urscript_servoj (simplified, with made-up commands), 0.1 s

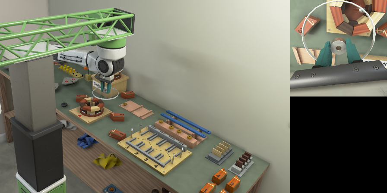R joints -101 83 108 103 -79 -75 -20, 608 314 171, 0 0 -100, -27 96 0, 36. Torso joints 606. Base. Camera -645 -992 1126, 70 54 -48, 65 -76 10
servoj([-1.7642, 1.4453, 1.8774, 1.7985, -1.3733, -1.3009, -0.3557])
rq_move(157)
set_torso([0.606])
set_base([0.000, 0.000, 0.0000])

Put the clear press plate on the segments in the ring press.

servoj([-1.8670, 1.4636, 1.8799, 1.7844, -1.3960, -1.3002, -0.2425])
rq_move(179)
set_base([0.000, 0.000, 0.0001])
